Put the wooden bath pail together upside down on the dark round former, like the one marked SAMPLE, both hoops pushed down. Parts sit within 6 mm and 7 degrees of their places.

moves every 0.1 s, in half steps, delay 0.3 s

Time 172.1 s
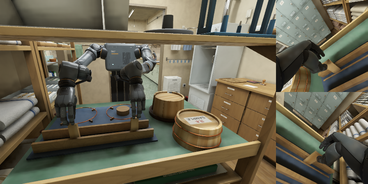C519 R430573363500600497521497402028t517525623i526569625m506570624r487540566e389536471 L497573377501600496479504598028t516475624i526431625m506431625r487460566e521528489

hold
R500512500t500504501i499494500m500495500 L500512500t500495500i500505500m500505500
R500522500 L500522500
R500526500t500504500i499494500m500495500 L500526500t500495500i500505500m500505500
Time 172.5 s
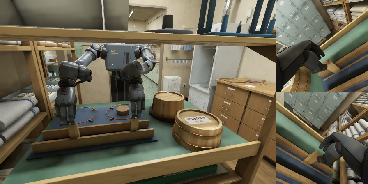C519 R430573363500600496521497402028t517525623i526569625m506570624r487540566e389536471 L497573377501600496479504598028t516475624i526431625m506431625r487460566e520527489

R500522500t500505500i499494500m500495500 L500522500t500495500i500505500m500505500
R500514500t500506500i499494500m500495500 L500514500i500505500m500505500
Ri499494500m500495500 Lt500496500i500505500m500505500
Rt500505500i499493500m500495500 Lt500495500i499505500m500505500
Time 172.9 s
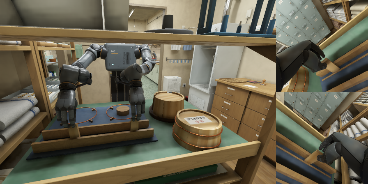C519 R430577363500600497521497402019t517529624i525563625m506564625r487540566e390537471 L497577377501600496479504598018t516471624i525436625m506436625r487460566e519529489

Ri499493500m500495500 Li499505500m500505500
Rt500501499i500498499m500495500 Lt501500500i499506500m500503500
Rt501508498i500495498m500498499 L500500500t501494498i500503499m500502499
Rt502515495i500494496m500497497r500500497 Lt502487496i500504498m500504497r500500497
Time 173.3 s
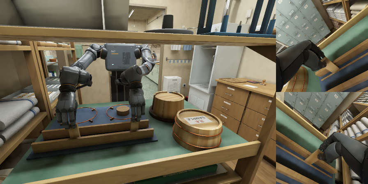C519 R430578363500600496521497402008t516533624i524557626m506559625r487540566e390538471 L497579377501600496479504598009t516467624i525441625m506442625r487460566e519529489

R500498500t502520493i499491496m500495496 L500498500t502481494i500505497m500506496
R501482502t502518494r500500497 L500478500t502483494i499507497r500500497
R502460501m500493497r500500497 L501454502i499509497m500508497r500500497
R508438508499496498500r500500497 L510428514500506500500r500500497
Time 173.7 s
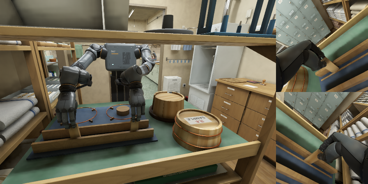C519 R430578363500600496521497402006t516534624i524556625m506558624r487541565e390538471 L497579377501600496479504598006t517466624i524443625m506443625r487460565e519529489

R520430519500494500500 L523412531500512500500
R547448543500490500500r500500497 L544420561500518500500r500500497e606510529
R574472567500484500500 L559436587500520500500e623520549
R586490578500480500500e485520514 L569446601500520500500
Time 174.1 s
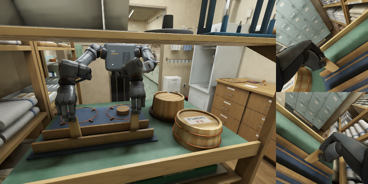C519 R431569364500600496523496403006t516535623i524556625m506558624r487541561e389536471 L498567378501600496482504598005t517465623i524443625m506443625r487460561e523528489

R588496579500480500500r500501498 L570448605502518501500r500499498
R586502580502478499500 L568452604504518501500
R584504580502474499500 L568456604502518501500
R586502580502470499500r500501499 L570464605502516499500t501484495r500499499
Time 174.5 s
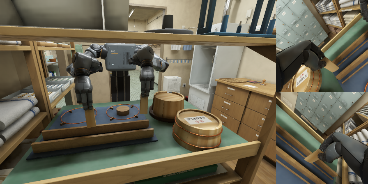C519 R444563375500600496533496406006t516535623i524556625m506558624r487541559e386538473 L508555394501600495494505600005t517465623i524443625m506443625r487460559e547531499

R586500580502468499500 L573470608504516499500
R588498579502466499500 L574476610504516501500
R586500578502466499500 L572484611502514501500
R586500578502464499500 L572492611502512501500
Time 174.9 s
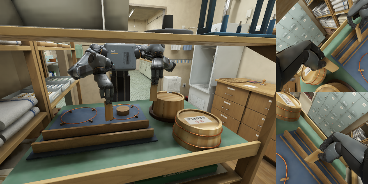C519 R465564394501600496552496415006t516535623i524556625m506558624r487542557e387543475 L525545419500600495508505600006t516465623i524443625m506443625r487458557e566533516

R586500578500460500500 L572496611502512501500
R586500578499456498500 L574500610504512499500
R584500579501454498500 L575502612504510499500
R584500579502454499500 L572506611502508501500e491520619
